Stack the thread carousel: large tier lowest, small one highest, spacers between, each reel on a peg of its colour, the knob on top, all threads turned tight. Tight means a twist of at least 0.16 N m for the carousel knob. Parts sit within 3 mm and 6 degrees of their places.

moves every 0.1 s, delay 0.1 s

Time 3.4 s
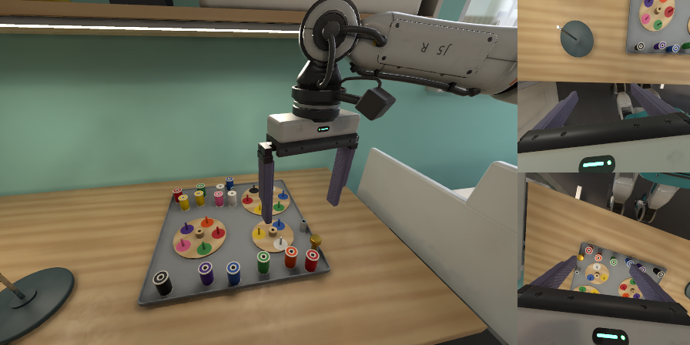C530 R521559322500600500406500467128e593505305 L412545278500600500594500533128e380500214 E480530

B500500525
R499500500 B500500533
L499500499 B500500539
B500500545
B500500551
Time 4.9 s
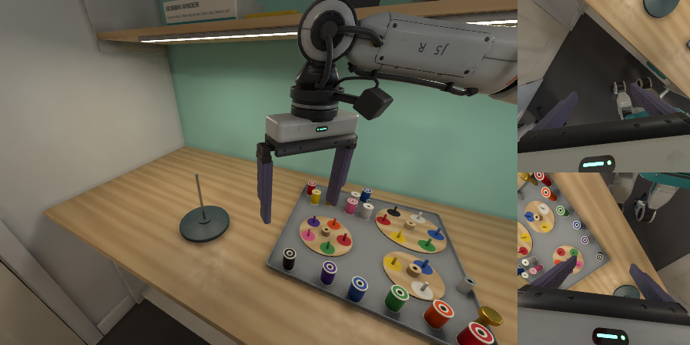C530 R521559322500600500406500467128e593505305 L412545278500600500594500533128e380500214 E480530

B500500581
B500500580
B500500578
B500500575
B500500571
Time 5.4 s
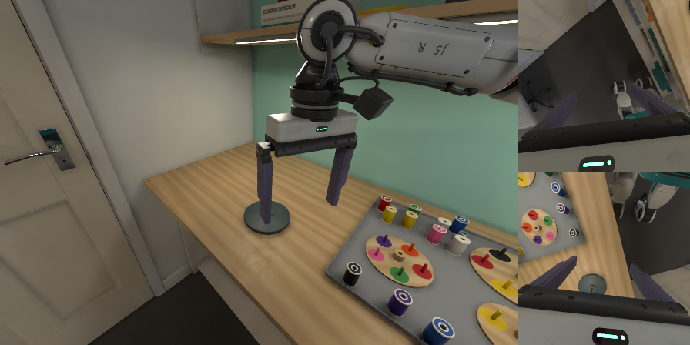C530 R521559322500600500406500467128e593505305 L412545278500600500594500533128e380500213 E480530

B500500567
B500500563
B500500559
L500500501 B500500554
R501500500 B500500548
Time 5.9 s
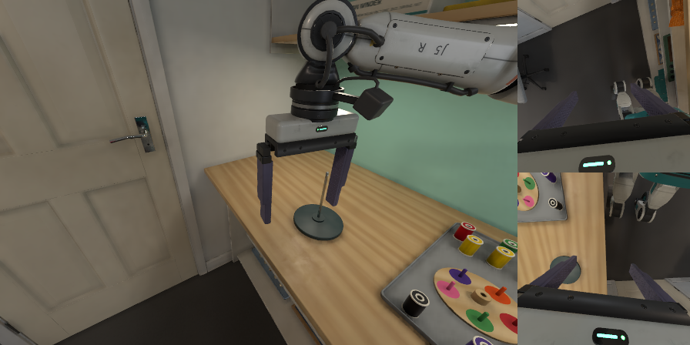C530 R521559322500600500406500467128e593505305 L412545278500600500594500533128e380500214 E480530

B500500541
B500500534
B500500527
B500500520
L501500501 B500500513
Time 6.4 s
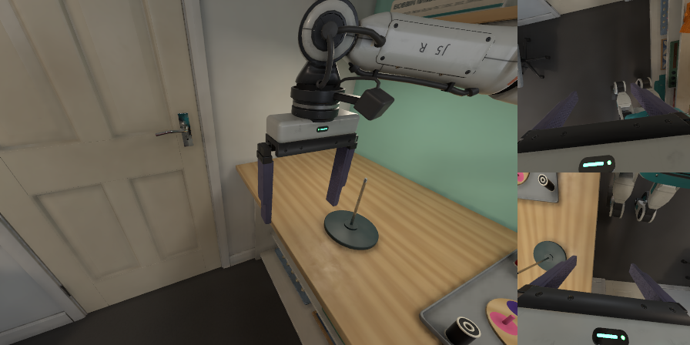C530 R521559322500600500406500467128e593505305 L412545278500600500594500533128e380500214 E480530

R501500500 B500500506
B504500501
B513500500
B525500500
B535500500
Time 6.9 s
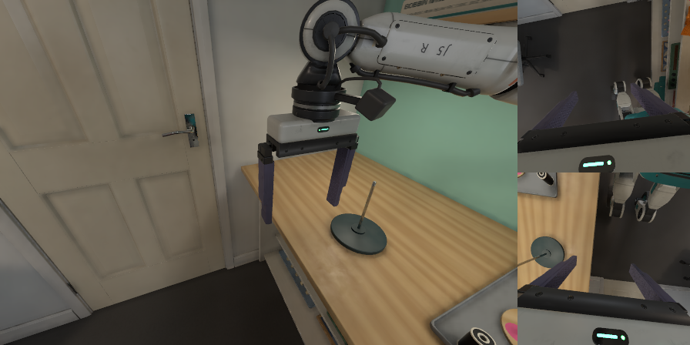C529 R521559322500600500406500467128e593505305 L412545278500600500594500533128e380500214 E480530

B544500501
B551500501
B557500500
B562500500
B564500501
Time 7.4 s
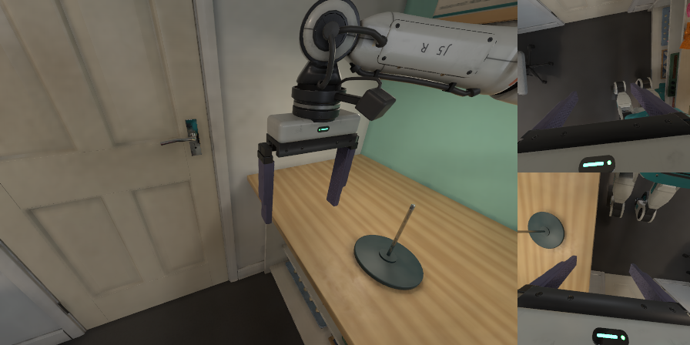C530 R521559322500600500406500467128e593505305 L412545278500600500594500533128e380500214 E480530

B564500501
B563500500
B560500500
B555500500
B548500500
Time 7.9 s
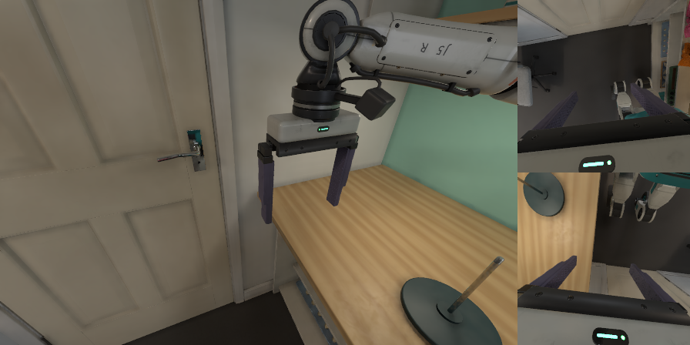C530 R521559322500600500406500467128e593505305 L412545278500600500594500533128e380500214 E480530

B540500500
B530500501
B520500501
B509500500
B502500497
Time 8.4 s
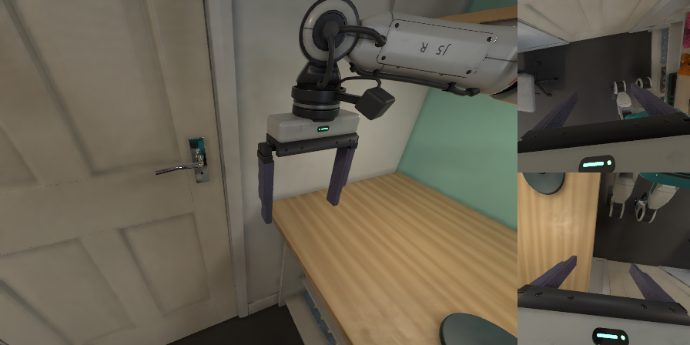C530 R521559322500600500406500467128e593505304 L412545278500600500594500533128e380500214 E480530

B499500491
B500500483
B500500475
R501500500 B501500468
L501499500 B501500461
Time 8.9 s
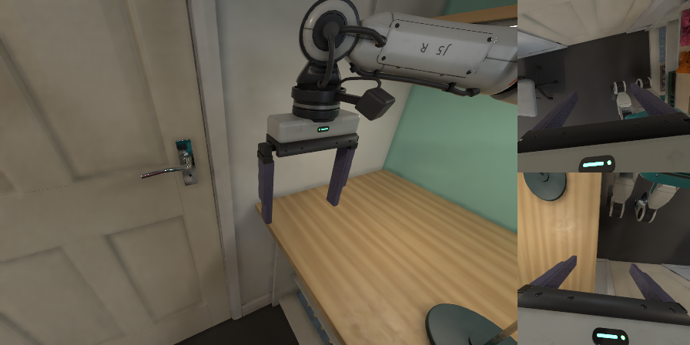C530 R521559322500600500406500467128e593505305 L412545278500600500594500533128e380500214 E480530

B500500454
B500500447
R501500500 L501500500 B500500441
B500500436
B500500432
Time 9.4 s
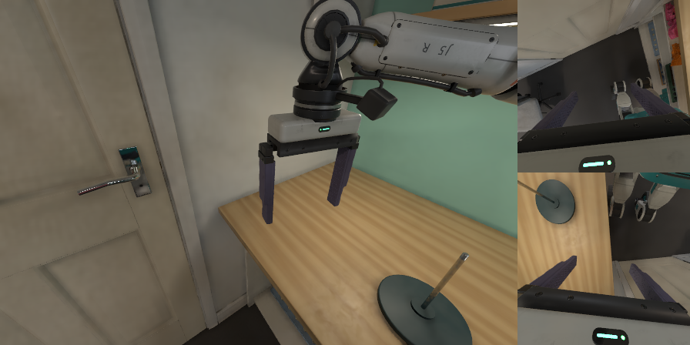C530 R522559322500600500406500467128e594505305 L412545278500600500594500533128e380500214 E480530

L500500500 B500500428
B500500425
B500500422
B500500420
B500500419
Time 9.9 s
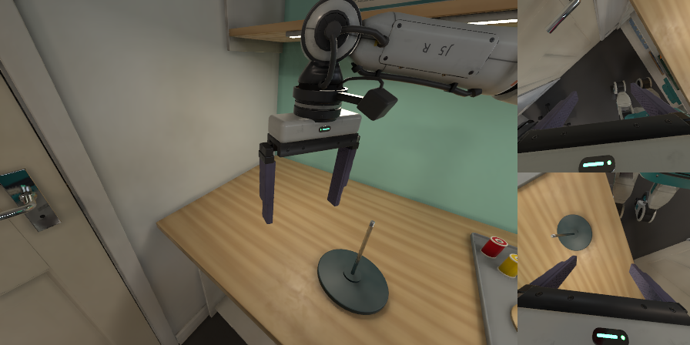C530 R522559322500600500406500467128e594505305 L412545278500600500594500533128e380500214 E480530

B500500420
B500500420
L500500500 B500500421
B500500423
B500500427
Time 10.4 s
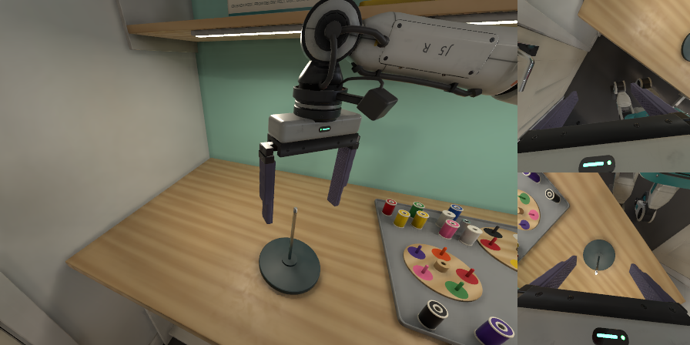C530 R522559322500600500406500467128e594505305 L412545278500600500594500533128e380500214 E480530

B500500430
B500500434
B500500439
B500500445
B500500451
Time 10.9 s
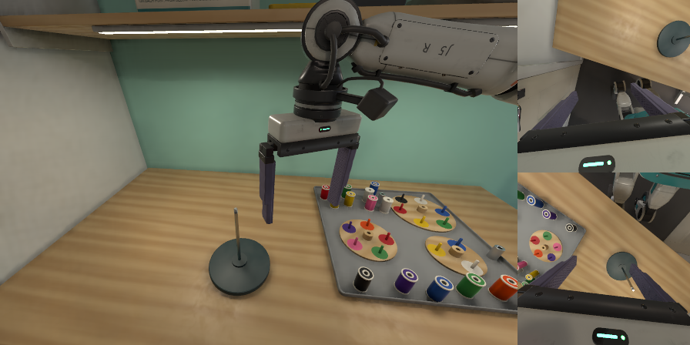C530 R522559322500600500406500467128e594505305 L412545278500600500594500533128e380500214 E480530

B500500458
B500500465
B500500472
R499500500 L499500499 B500500480
B500500488
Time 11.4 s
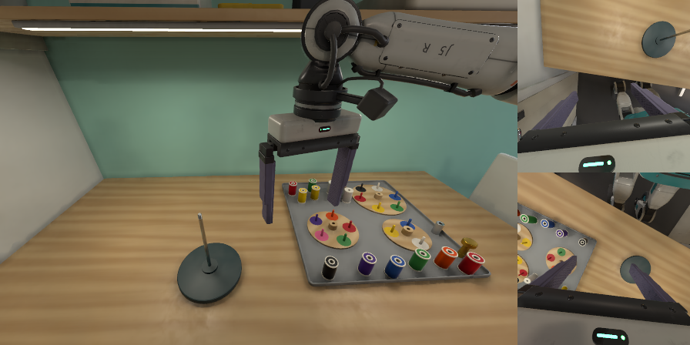C530 R522559322500600500406500467128e593505305 L412545278500600500594500533128e380500214 E480530

R499500500 B500500495
hold
hold
hold
R498500503500503502500
R495501508500508504500
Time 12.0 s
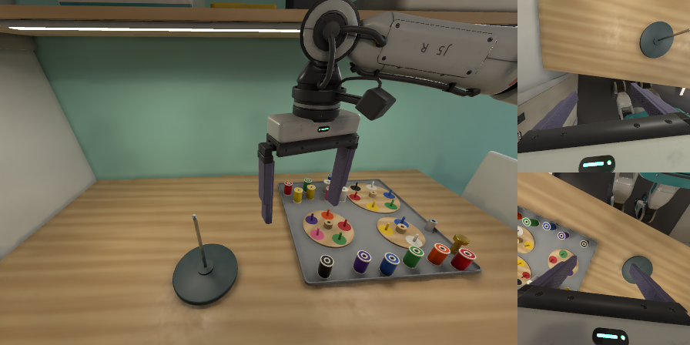C530 R521559322500600500405500468128e594506305 L412545278500600500594500533128e380500214 E480530

R493503513500513506500e504511504
R491503518500518508500e506516505
R490504525499523511500e507518505
R491504531498528513500e510521504
R493505537497533515500e512524503
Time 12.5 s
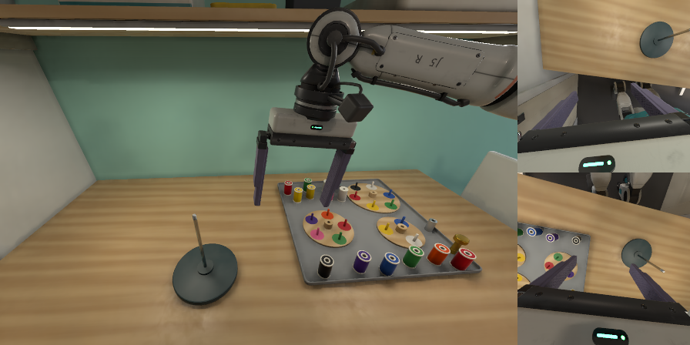C530 R517561333484599501401484501128e597514307 L412545278500600500594500533128e380500214 E480530

R497506544496538516500e513526502
R503508550495541516500e514527500
R511510554494545517500e515528498
R521512558493548517500e517529495
R532514561492549518500e518528492
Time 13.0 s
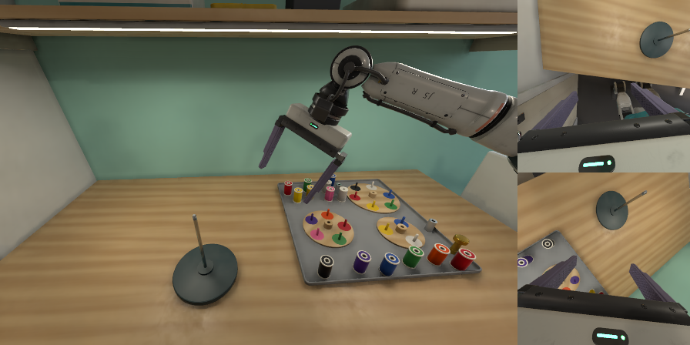C530 R519565360460591515441462571128e604529307 L412545278500600500594500533128e380500214 E480530

R542517561491550518500e518527490
R553519558492551517500e519524487
R563520554493550516500e519520485
R571521548494548516500e518518484 Le500502501
R576520542495545515500e517515483 Le499500501
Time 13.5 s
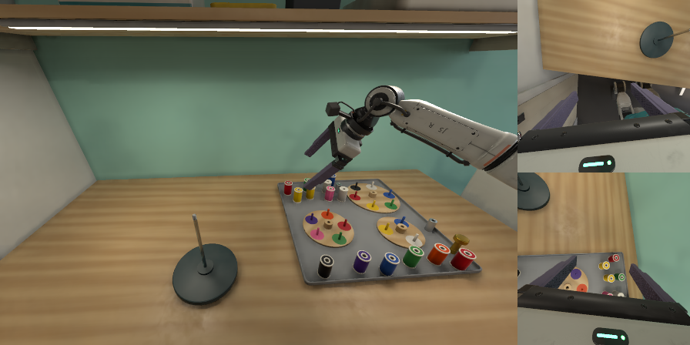C530 R548575391459581542537473589128e614541300 L412544278500600500594500533128e380500214 E480530

R578518534497543513500e516510482
R576516526499539512500e515509482
R572513519500535510500e513507483
R566510513501530508500e510504488
R557506509501525507500e508502489
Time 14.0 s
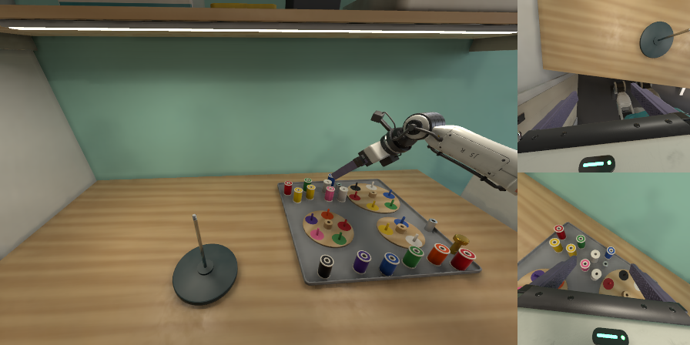C530 R590585406480576562592493538128e621546291 L412545278500600500594500533128e380500214 E480530

R548504505502520505500e507501491
R535503502502515503500e506501491
R523501501501509502500
R511501501500504501500
hold
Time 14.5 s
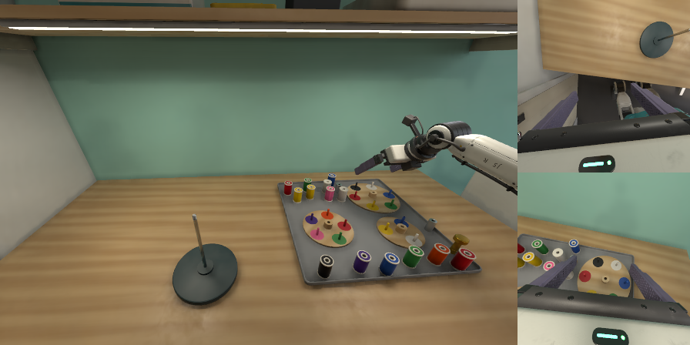C530 R610586408493573568600500510128e623546288 L412545278500600500594500533128e380500214 E480530

R500500500
hold
hold
R500501500500502500460
R501503499499505500460
R502506499497509500460
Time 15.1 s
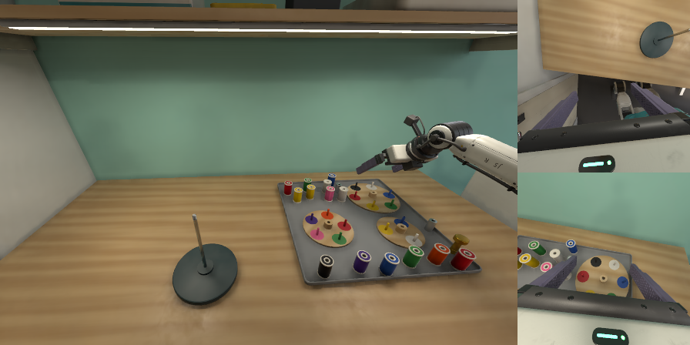C530 R611587408495573568600500507128e623546288 L412545278500600500594500533128e380500214 E480530

R502508499496512500500
R502511499495514500460
R503511499495515500460
R503510499495516501460
R503510498494517501473
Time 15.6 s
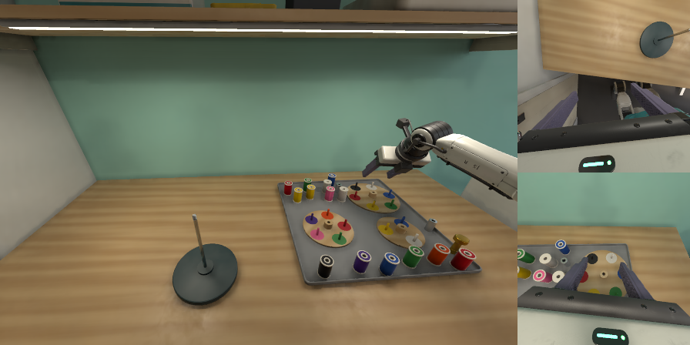C530 R612592407511579560598500482055e619548294 L412545278500600500594500533128e380500214 E480530

R502511498494517501500
R502511498495516501500
R502512498495516502500
R502511498495516502500
R501510498496515502500
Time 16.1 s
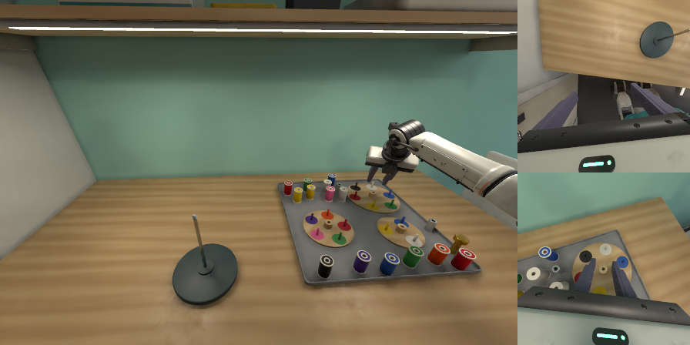C530 R613598406525585546588500452039e610550303 L412545278500600500594500533128e380500214 E480530

R501509498497513502500
R501506498497510502500
R501504499498506501500
hold
hold
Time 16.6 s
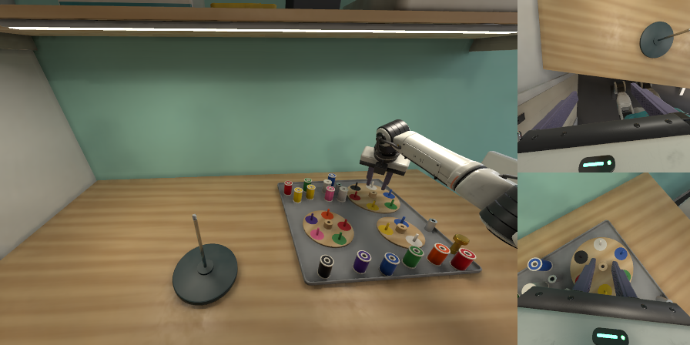C530 R614602405530588536577500436039e605551307 L412545278500600500594500533128e380500214 E480530

R500500500500500500500
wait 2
R500505500
R500511500
R500517501
R500520501
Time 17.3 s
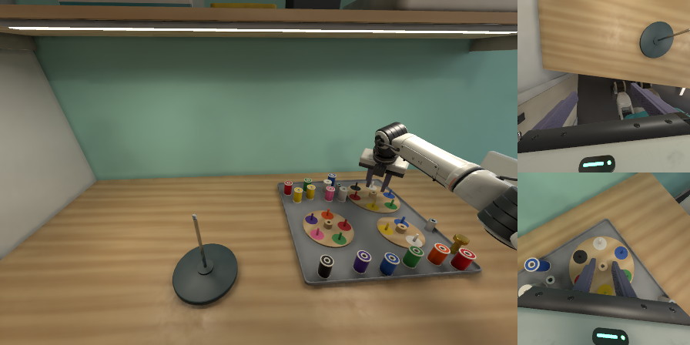C530 R614605405530588536577500436039e605552307 L412545278500600500594500533128e380500214 E480530

R500517500
R500510500
R499504500
hold
hold
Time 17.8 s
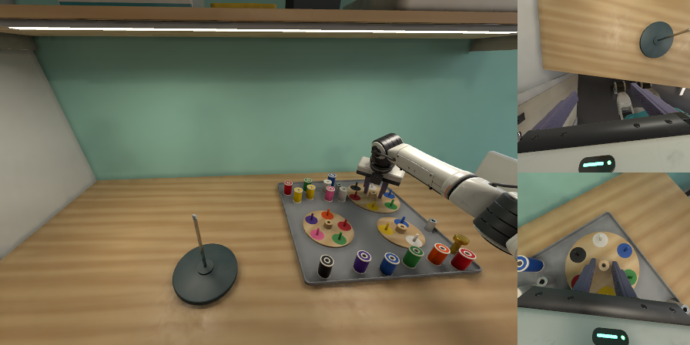C530 R614612405530588536577500436039e604554307 L412545278500600500594500533128e380500214 E480530

R501500500500500500477
hold
hold
hold
hold
hold
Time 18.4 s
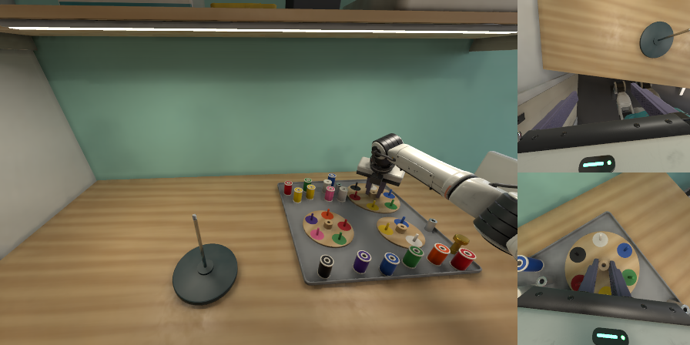C530 R614612405530588536577500436025e604554307 L412545278500600500594500533128e380500214 E480530

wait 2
R500493500
R500484500
R499469499
R497458498500499500500
R493458497500495500500
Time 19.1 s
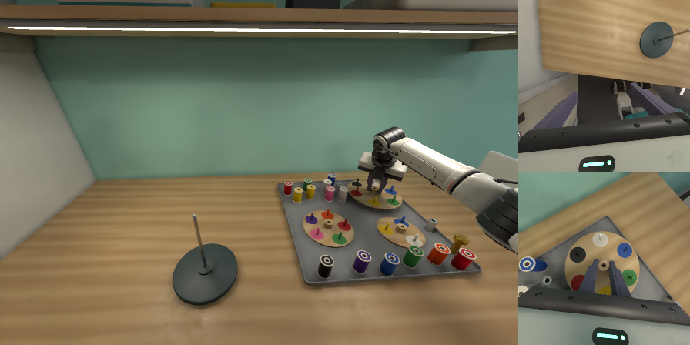C530 R613602405530588536577500436025e605550307 L412545278500600500594500533128e380500214 E480530

R489465495500489500500
R486471494500485500500
R485474493500483500500
R482474493500482500500
R482474492500482500500
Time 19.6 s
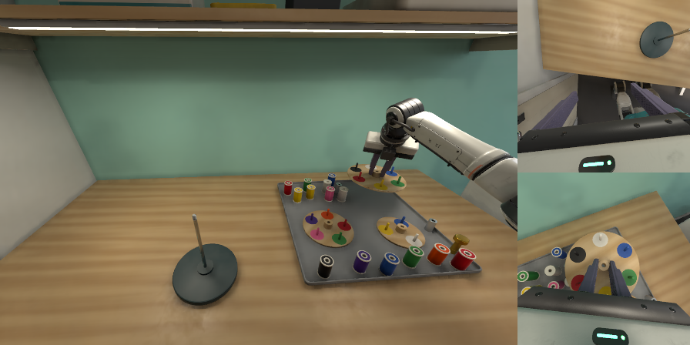C530 R606584402520588543591500458025e611545303 L412545278500600500594500533128e380500214 E480530

R482475491500481500500
R481476491499481500500
R481475491499482500500
R481475491500482501500
R481476490500482501500
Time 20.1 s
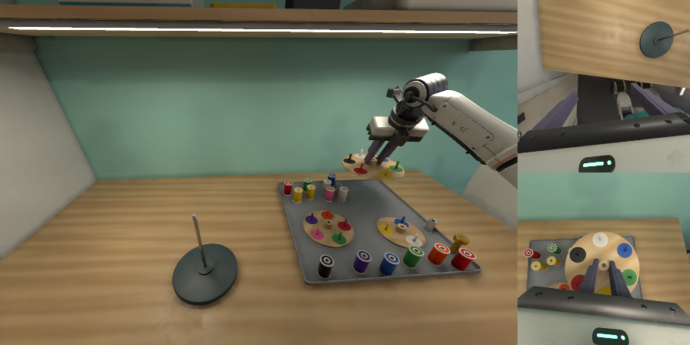C530 R596570397504588547600500492025e613542300 L412545278500600500594500533128e380500214 E480530

R480478490500482500500
R479480489500482500500
R479481489500482500500
R478483488500482500500
R477487487500481500500
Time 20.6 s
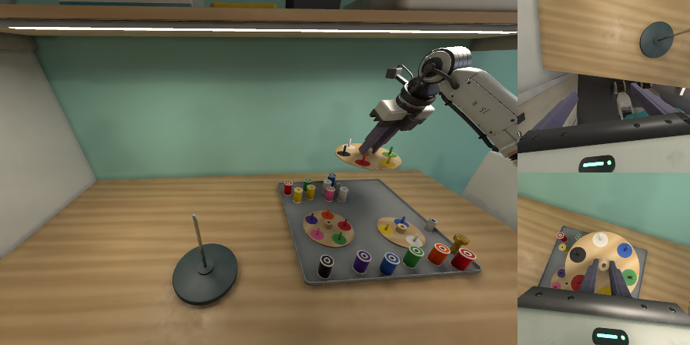C530 R585558391487588545596500527025e613539301 L412545278500600500594500533128e380500214 E480530

R476488487500481500500
R476490486499482500500
R476493485500482500500
R475495485500482500500
R474497484500482500500
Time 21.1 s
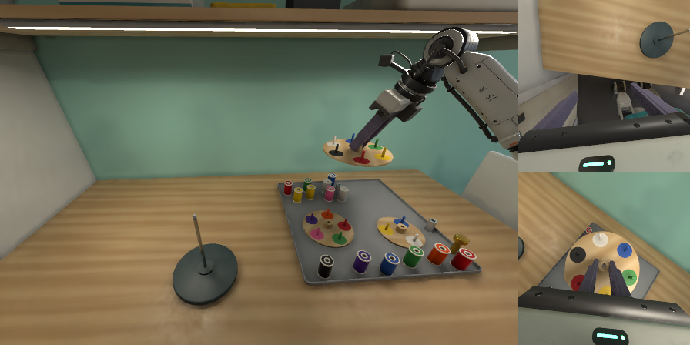C530 R571553383472588538580499560025e612538302 L412545278500600500594500533128e380500214 E480530

R472499484499482501500
R472501483499482501500
R472502482500482500500
R472502482500481500500
R472502482500481500500
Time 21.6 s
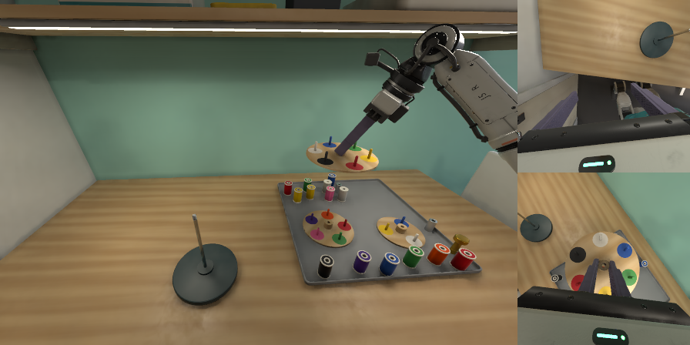C530 R555553374461588526555500584025e609539304 L412545278500600500594500533128e380500214 E480530

R473503482500482500500
R473503482500482500500
R472503482499482500500
R472503482499482500500
R473503482500482500500
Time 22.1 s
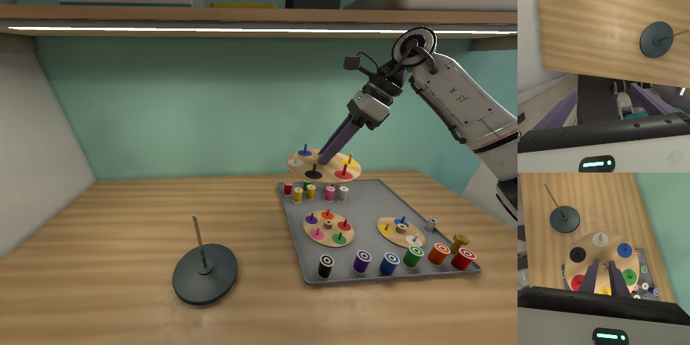C530 R540555364455589510522500598025e603541309 L412545278500600500594500533128e380500214 E480530

R474502482500481501500e489500508
R474502482500481501500e488498508
R474502482500482500500e489493507 Le500500500
R473503481500482500500e486494508
R474502482500482500500e484495508
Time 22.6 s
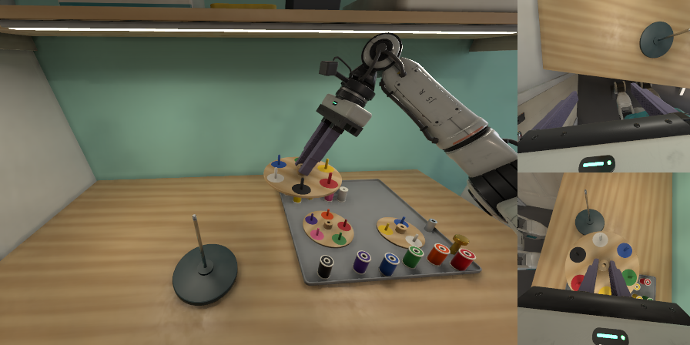C530 R525557354454588494486500599025e596539313 L412545278500600500594500533128e380500214 E480530

R474503482500482500500e485493507
R474502482500482500500e482494508
R474502482500482500500e482492507
R475503483499482501500e481491507
R475503483500482501500e479495507
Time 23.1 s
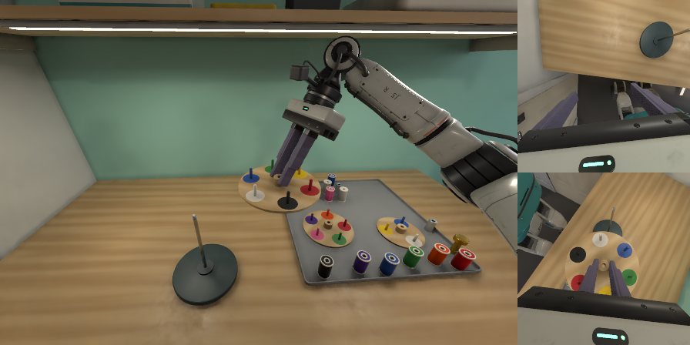C530 R510558344459588478452500588025e586535317 L412545278500600500594500533128e380500214 E480530

R475503482500482500500e478492506
R476502483500483500500e478491505
R479501486500485500500e479493504
R488501491500491500500e486496503
Re496499501
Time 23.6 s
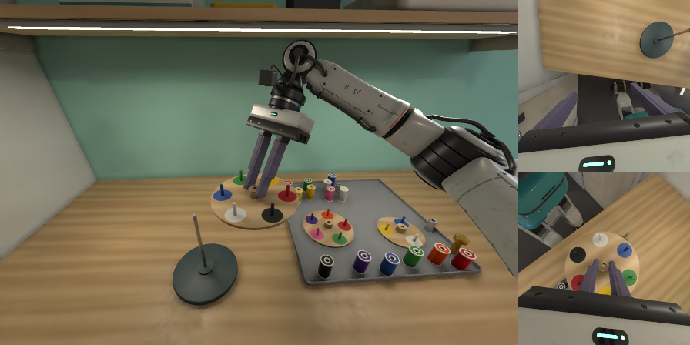C530 R497560336468588466427500568025e575531320 L412545278500600500594500533128e380500214 E480530

hold
hold
R497501498500498500500
R494501496500496500500
R496500497500497500500
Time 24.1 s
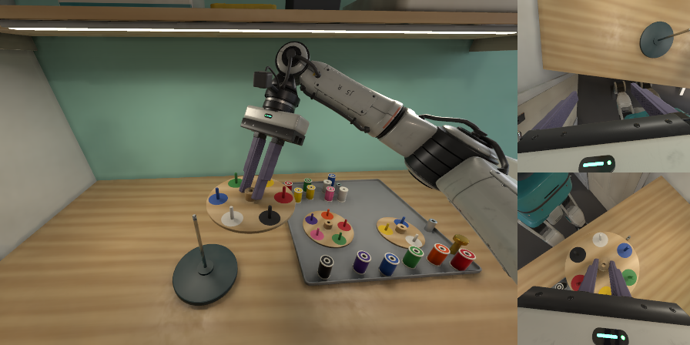C530 R496560335469588465425500566025e573532321 L412545278500600500594500533128e380500214 E480530

hold
hold
hold
hold
R493500499
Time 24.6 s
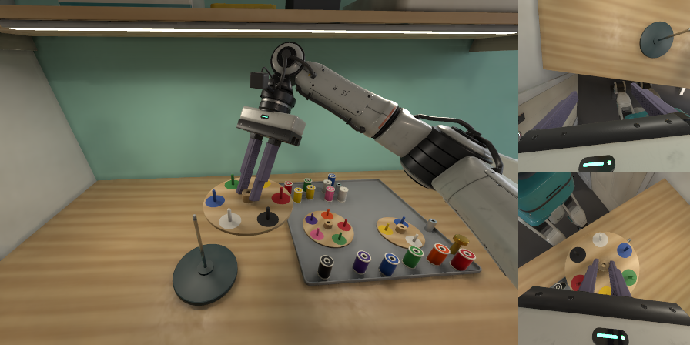C530 R496560334469588464424500565025e573532321 L412545278500600500594500533128e380500214 E480530

R484500497
R470500493
R459499491
R455499490
R457500491
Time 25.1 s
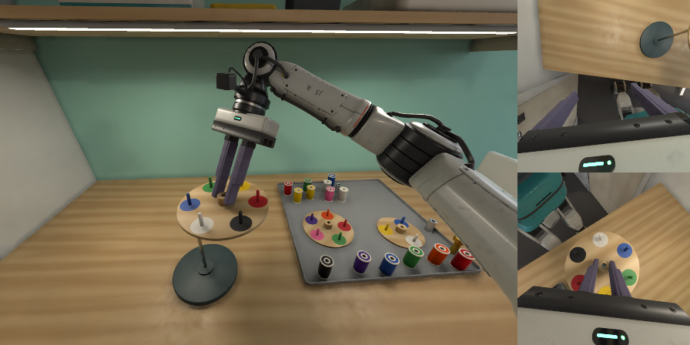C530 R478560331470588464424500565025e559530322 L412545278500600500594500533128e380500214 E480530

R468501493
R480502496
R490505498
R496508499
R498509499
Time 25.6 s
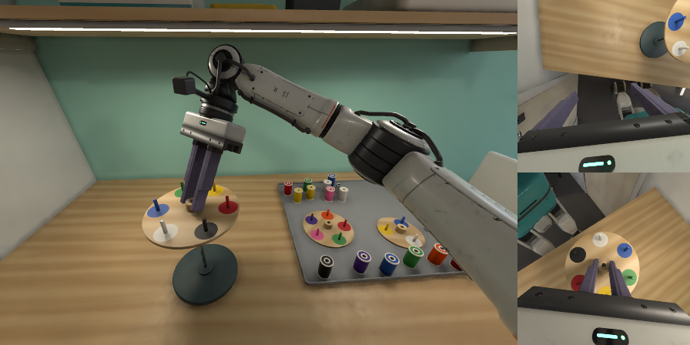C530 R467563329469588464424500565025e551530321 L412545278500600500594500533128e380500214 E480530

R500510500
R500513500
R500518500
R500527500
R500537500
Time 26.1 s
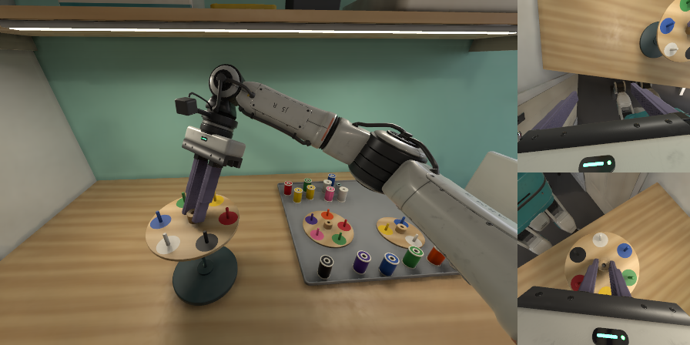C530 R467572329469588465424500565025e553536322 L412545278500600500594500533128e380500214 E480530

R500541500
R500541500
R500541500e505518500
R500541500e502516500
R500537500
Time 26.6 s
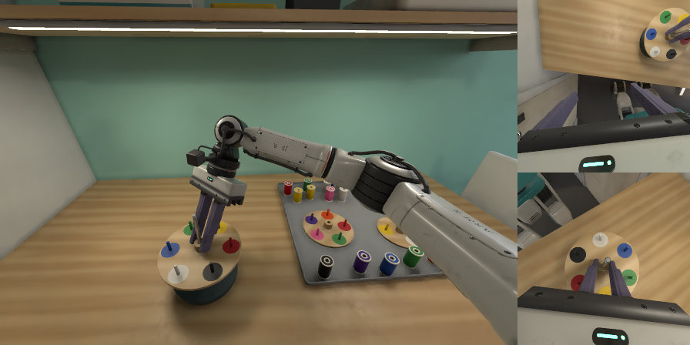C530 R467596328470588464424500565025e556547322 L412545278500600500594500533128e380500214 E480530

R500532500
R500523500
R500513500500499500514
R500505500
hold
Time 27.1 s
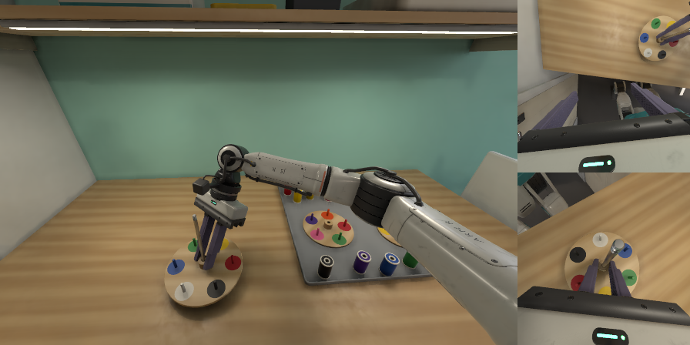C530 R467607328470588464423500564038e556552322 L412545278500600500594500533128e380500214 E480530

hold
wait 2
R502494503
R506487506
R516480510
R528476512
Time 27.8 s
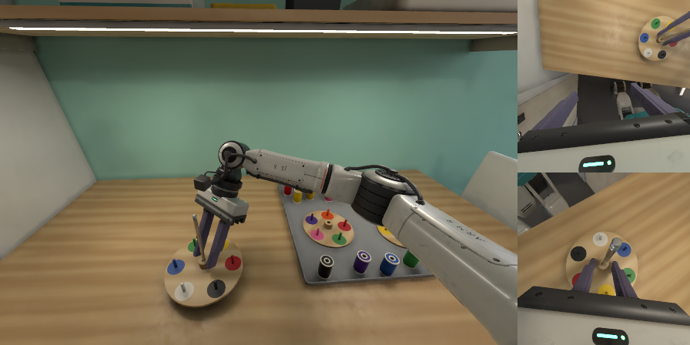C530 R470603330470588464423500564039e559550322 L412545278500600500594500533128e380500214 E480530

R539477512
R546483511500501500500
R550489507499503500500
R552494503498505500503
R552498499497508501500
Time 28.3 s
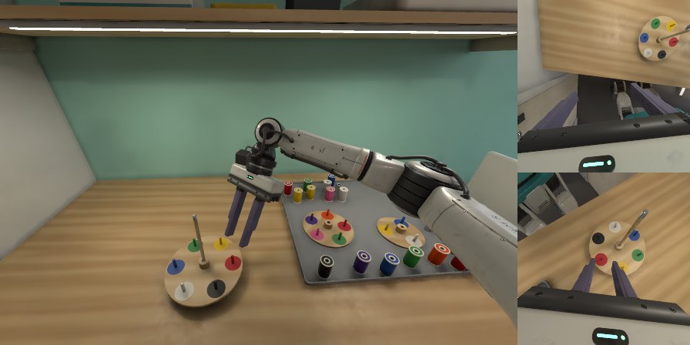C530 R493593336468588465426499567039e581547319 L412545278500600500594500533128e380500214 E480530

R551500497497511502500
R551501496497512503500
R551503494497511503500
R550504494497511502500
R551504495497511502500
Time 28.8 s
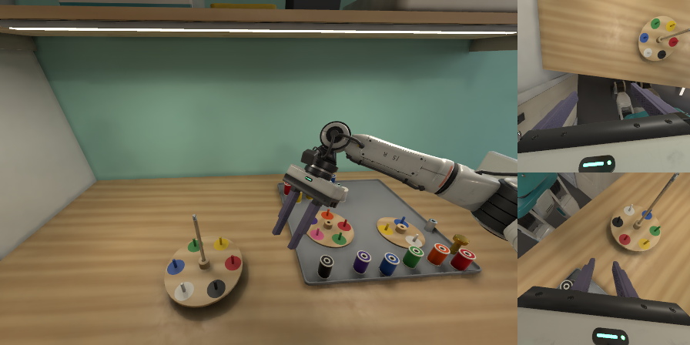C530 R522594333456585469442499581042e610548303 L412545278500600500594500533128e380500214 E480530

R551503495498511503500
R551503495498511503500
R551503495498511503500
R551503495498511503500
R551503495498511503500
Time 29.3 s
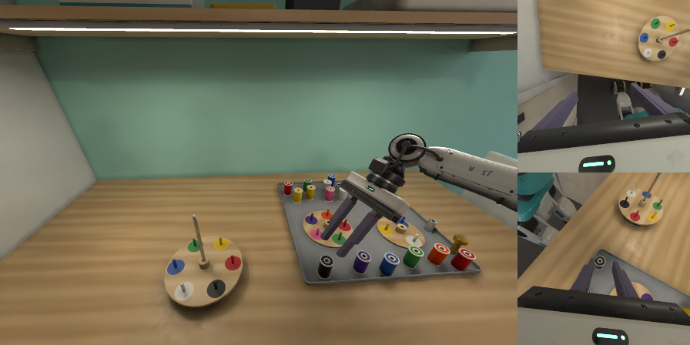C530 R551596330445581478461499592042e629543279 L412545278500600500594500533128e380500214 E480530

R550503495498511503500
R548503495498510502500e512488468
R543503497499509502500e508492474
R531502498500506502500e505495481
R519502498500504501500
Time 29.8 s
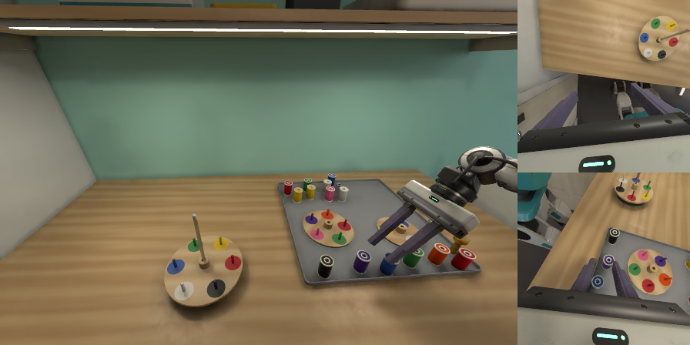C530 R577597328437577488480500598042e635536262 L412545278500600500594500533128e380500214 E480530

R509501499
hold
hold
hold
R500506501
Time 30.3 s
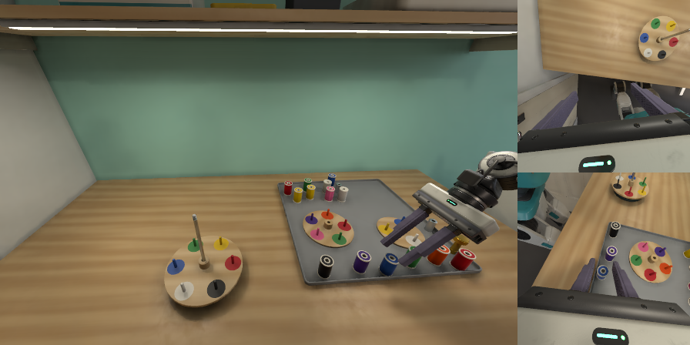C530 R580597327437576489482500598042e635536261 L412545278500600500594500533128e380500214 E480530

R501513502
R501521502
R500525501
R499520500
R500512500
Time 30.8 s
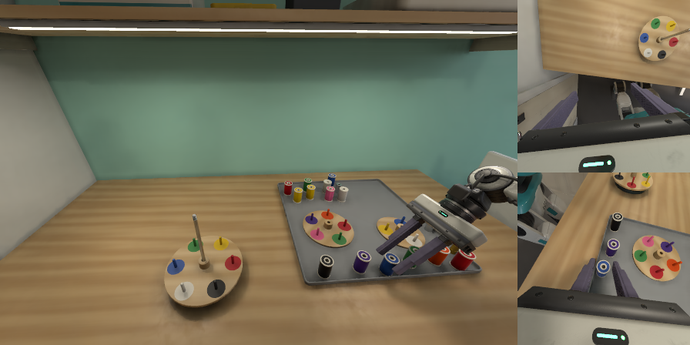C530 R580607328436576489482500598042e634537264 L412545278500600500594500533128e380500214 E480530

hold
R500501500
R500500500500500500481
hold
hold
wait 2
